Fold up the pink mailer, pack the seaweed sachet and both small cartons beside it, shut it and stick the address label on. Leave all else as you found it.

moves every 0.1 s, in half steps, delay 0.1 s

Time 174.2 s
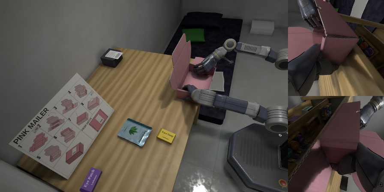C549 R561706468432567531456498410000t515537624i521550625m504550625r488549622l473549609e673682451 L535706415443580520462497407003t511452623i520434624m504433625r487433622l472417610e619678356

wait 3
R498522505501500502500t500506499i500496499m500499500r500499500
R502510506499500498500t500501500i500499500m500499500r500499500
R505498502497498499500t500499500i500502500m500501500r500501500l500501500
R505490502496500495500t501498499i500504500m500503499r500503500l500502500
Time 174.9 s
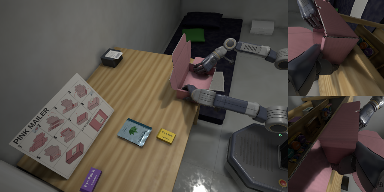C549 R562706469434568531456498410000t515535625i521550626m503550625r487550622l473549610e673682451 L535706415443580520462497407003t511452623i520434624m504433625r487433621l472417610e619678355

R500490500492500486500t501498499i500505500m500505500r500505500l501502499
R494494500487500475500t501494499i500514500m500511500r500512499l501510500 L493558488
R490500502485500469500t501484500i501521501m500516501r500522501l500525500
R487500501485500469500t500486500i501523499m500514500r500517500l500520500
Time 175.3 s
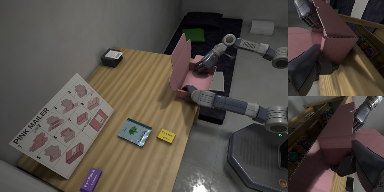C549 R563703469442577527456498410007t515531624i521552626m503556625r487556622l473553609e669681454 L534706414443580522461498408003t512451623i520433624m504433625r487433621l472417610e619678355

R487500501487500469500t500493500i500521497m500511500l501510499
R489500500487500469500t500501500i499515497l500504499
R490500502485500469500i499505499
R488500503485500469500i500496502
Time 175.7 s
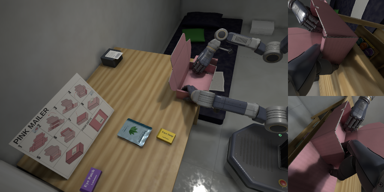C549 R563702469462591517455499411040t514519624i521578623m503571625r487572622l473573609e659675462 L534706414444580522461498408003t512451623i520433624m504433625r487433621l472417610e619678355

R487500501484500468500t501502500i500493502
R487500501488500470500 L494558492500502506500
R491500499492500482500
Rt501501500
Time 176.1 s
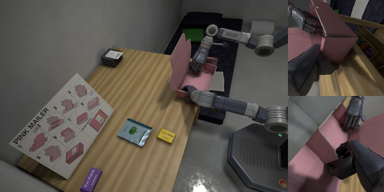C549 R563702470485599507455499411036t515521624i521573625m503572625r487573622l473575609e648667467 L534706414444580523461498408003t512451623i520433624m504433624r487433621l472417610e619678355

hold
R494506500
R494502500
R494486500 L498556494
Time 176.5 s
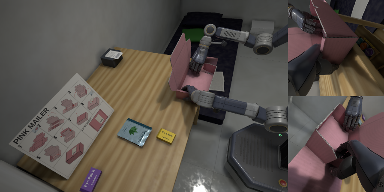C549 R563701469487599506455499411035t515522624i521573625m503572625r487573622l473575609e647666468 L534706414444579523461499408003t512451623i520433624m504433624r487433621l472417610e618678355

R496466500e498492512 L499552498
R497448499493506503500t501499500 L500550500
R500438496486516508500t500499500 L501548502
R504440490484520509500 L502548504
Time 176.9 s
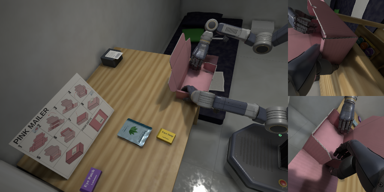C549 R563692469485599503452495412035t516522624i521573625m503572625r487573622l473575609e647665470 L534706414443579523461499408003t512452623i520433623m504433624r487434621l472417610e619678355

R509446481482522508500
R510460468480524508500
R513474458480524508500
R514478451480524508500
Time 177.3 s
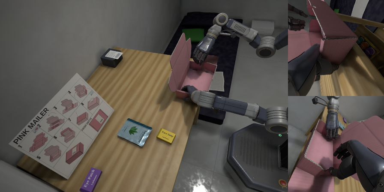C549 R566680463477597492438479424036t515521624i521573625m503572625r487573622l473575609e652670466 L534706414443579523461498408003t512452623i520434623m504434624r487434621l472417610e619678355

R514480455482522508500
R506490474489512505500
R499500492
R496504500499500498500
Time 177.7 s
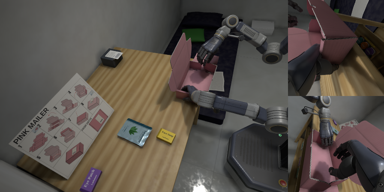C549 R569676455471595485431469435036t515521624i521573625m503572625r487573622l473575609e659676459 L534706415442578523461498408003t512452623i520434623m504434624r487434621l472417610e619678355

hold
R494504502
hold
hold
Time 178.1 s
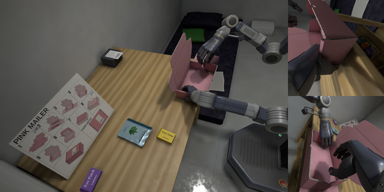C549 R569676455471595485430469435036t515521624i521573625m503572625r487573622l473575609e659676459 L534706415442578523461498408003t512452623i520434623m504434624r487434621l472417610e619678355

hold
R494506502
R490508502
R490508502
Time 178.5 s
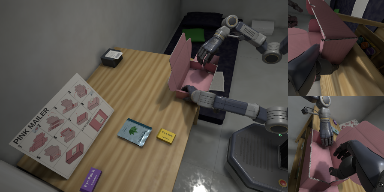C549 R569676455471595485430469435036t515521624i521573625m503572625r487573622l473575609e659676459 L534706415442578523461498408003t512452623i520434623m504434624r487434621l472417610e619678355

hold
R494504502
hold
hold
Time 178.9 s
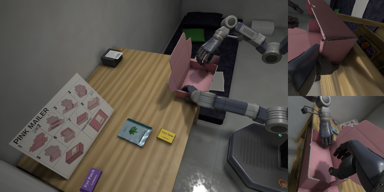C549 R568677455472595485430469435036t515521624i521573625m503572625r487573622l473575609e658676459 L534706415442578523461499408003t512452623i520434623m504434624r487434621l472417610e619678355

Rt502501500i500502501
Rt523512499i501512501m500509503r500503500
Rt545532489i503539494m500536503r499516501l498507500
Rt549551472i505558480m501558494r498538498l494520496
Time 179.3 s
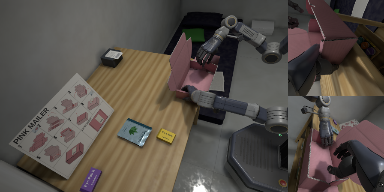C549 R568677455471595485430469435037t529527625i521580626m503577627r487574622l473575609e658676459 L534706415442578523461499408003t512452623i520434623m504434624r487434621l472417610e619678355

Rt527562458i505554473m501566477r496555486l489538484
Rt497555459i503529481m501542479r497550479l490537479
Rt487534475i501510491m500522483r498530482l494523485
Rt491513490i500501500l499507494
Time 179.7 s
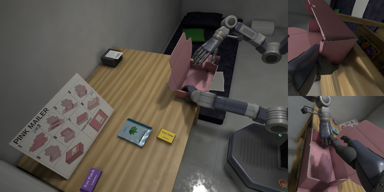C549 R568677455471595485430469435033t566595580i526639602m504647609r483634608l461615593e658676459 L534706415442578524461499408003t511452623i520434623m504433624r487434621l472416610e619678355

Rt498497503i495484514m500488509r500498502
Rt496482511i491452527m499438520r501466517l502484510
Rt485468513i492424523m501402494r505418505l508448512
Rt472457505i496427509m502413458r506411469l514425486
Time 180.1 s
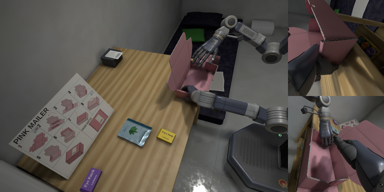C549 R568677455471595485430469435004t556591584i519610622m503611625r484619616l462609596e658676459 L534706415442578524461499408003t511452623i520434623m504433624r487434621l472416610e619678355

Rt471460495m502455451r505439446l513440461
Rt479473495i501479496m501489472l511473460
Rt488486497i500495499m501499492l504496478
Rt495496498i500497499m500499497l501500493
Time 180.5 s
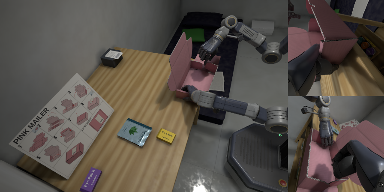C549 R568677455471595485430469435000t526547583i517551625m506544576r490540568l477539564e659676459 L534706415442578524461499408003t511452623i520434623m504433624r487434621l472416610e619678355

R496502491498504501500t498498499m500500498 L501544497
R500502468492514508500t499499498 L501542497
R504500446488524512500 L501538497
R505498439484526513500t499500498 L502534495
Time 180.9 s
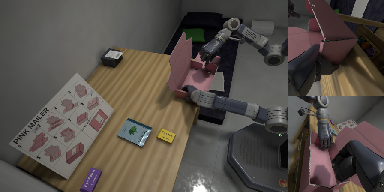C549 R568677450467593484427464442000t522544581i517547624m506544574r490540566l478539560e661678456 L534706415442578524461498408003t511452623i520434623m504433624r487434621l472416610e620678355

R506500441484526513500 L502530495
R508500440486526512500 L501524497
R505500439486526512500 L501522497
R497504441488526514500 L503518497
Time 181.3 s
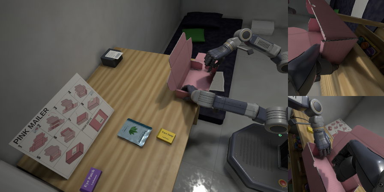C549 R569676437454587481422451463000t521544580i518546624m506544574r490540566l478539560e674683445 L534706415442578523460498408003t512452623i520433623m504433624r487434621l472416610e620678355

R490508439494526516500 L503514497
R484512440496528517500
R483514442496526517500
R485512448497522514500
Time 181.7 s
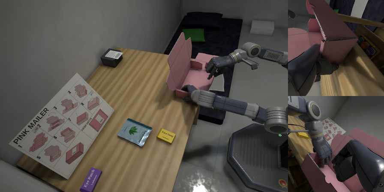C549 R566678424441580487422440482000t521544580i518546624m506544574r490540566l478539560e685684439 L534706415442578523460498408004t512452623i520433623m504433624r487434621l472416610e620679355

R485512454497520514500
R483514455499520513500
R480522452500518511500
R478526453498514510500
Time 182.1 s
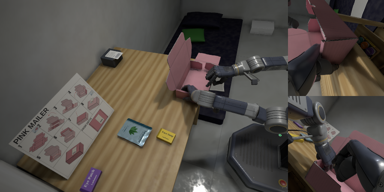C549 R562681414433574496427432494000t521544580i518546624m506544574r490540566l478539560e687684439 L534706415442578523460497408004t512452623i520433623m504433624r487434621l472416610e620679355

R484518466499510507500
R494506485500506504500
hold
hold
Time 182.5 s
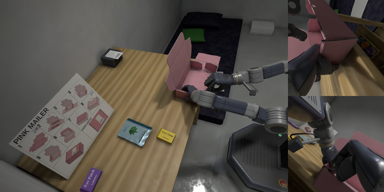C549 R559684408429570500430429499000t521544580i518546624m506544574r490540566l478539560e683684440 L534706415442578523460498408004t512452623i520433623m504433624r487434621l472416610e620679355

hold
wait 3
R502500499
R506498500
hold
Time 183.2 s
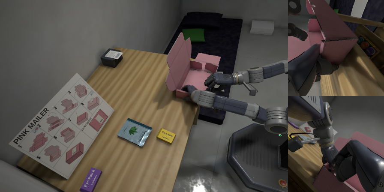C549 R559684408429571500429429500000t521544580i518546624m506544574r490540566l478539560e684684440 L534706415442578523460498408004t512452623i520433623m504433624r487434621l472416610e620679355

R502498499
hold
hold
R500504500 L503514501493500503500
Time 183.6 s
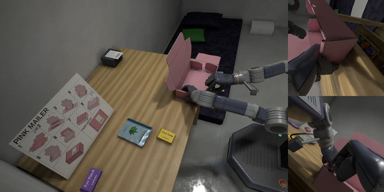C549 R560683408429571500429429499000t521544580i518546624m506544574r490540566l478539560e684684440 L534706415442578523460498408004t512452623i520433623m504433624r487434621l472416610e620679355

R499508498 L503512503488500507500
R499512498 L505512502486500508500
R499510498 L503512503487500505500
L503510501491500504500
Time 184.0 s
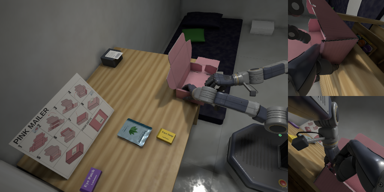C549 R560685408429571500429429500000t521544580i518546624m506544574r490540566l478539560e684684440 L534706415438577516461488409004t512452623i520433623m504433624r487434621l472416610e620679355

hold
hold
R497506499
R494512500
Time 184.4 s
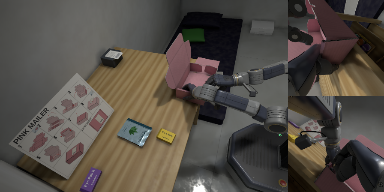C549 R560685407429571500429429500000t521544580i518546624m506544574r490540566l478539560e684684440 L534705415438577515461486409004t512452623i520433623m504433624r487434621l472416610e620678355

R494514500
R498514501
R502514499
R502514499
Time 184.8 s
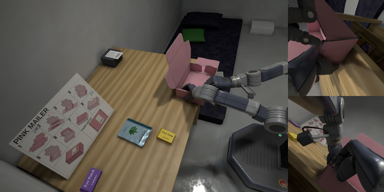C549 R558689407429571500429429500000t521544580i517546624m506544574r490540566l478539560e684684440 L534705415438577515461486409004t512452623i520433623m504433624r487434621l472416610e620678355

R502516499
R500520500i500502501
L502512499
Ri500499500
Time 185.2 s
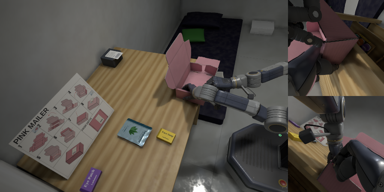C549 R559690407428570500430428500000t521544580i517550625m506544574r490540566l478539560e684684440 L534705415437577515461485409004t512452623i520433623m504433624r487434621l472416610e620678355

R498514501
Ri500496499
hold
Ri501496499
